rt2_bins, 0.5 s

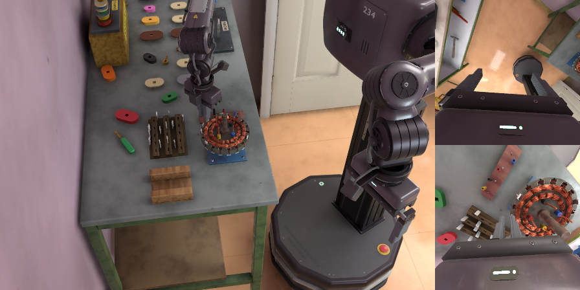R 420 -273 104, 0 0 -100, -29 96 0, 10. L 460 407 468, 0 0 -100, 0 -100 0, 110. Base. Camera 952 705 1269, -33 -56 -76, -85 53 -3

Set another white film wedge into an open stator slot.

0 160 125 142 128 127 193 231 128 128 128 128 128 128 0 128 128 128
